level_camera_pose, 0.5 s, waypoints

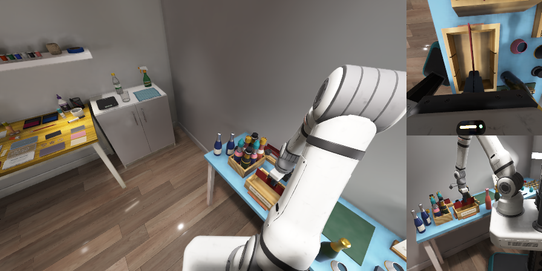R 349 660 391, 1 100 1, 81 -1 59, 0. Base. Head 1 42. Camera 775, 0 66 75, 100 0 0
R587665348501600501581499559000 B500500500 E500500

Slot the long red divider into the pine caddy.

R587667348
